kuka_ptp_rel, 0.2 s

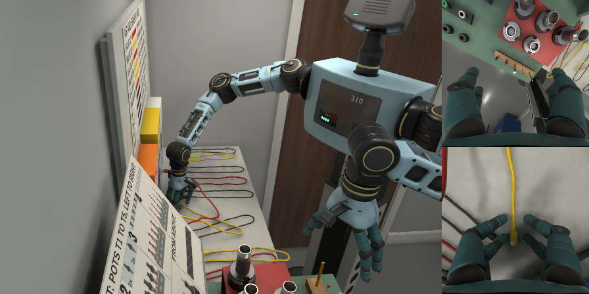R joints 55 60 -91 78 80 -56 4, 442 -392 821, -1 2 -100, 96 29 -1, 25, tips 19 -21 131, 19 21 131, -19 21 131, -19 -21 131. L joints 80 56 -63 102 -91 109 -46, 472 270 1175, 0 0 -100, 0 -100 0, 112, tips 19 66 131, 19 -66 131, -19 -66 131, -19 66 131. Torso joints 824. Base. Camera 952 484 1646, -54 -68 -49, -80 60 5

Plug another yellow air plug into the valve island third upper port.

R: PTP_REL {A1 -0.75, A2 -0.88, A3 0.04, A4 -1.50, A5 0.17, A6 0.75, A7 -0.60}
R: GRIP(25.3)
L: PTP_REL {A1 0.03, A2 -0.18, A3 -0.05, A4 -0.17, A5 -0.07, A6 0.03, A7 0.00}
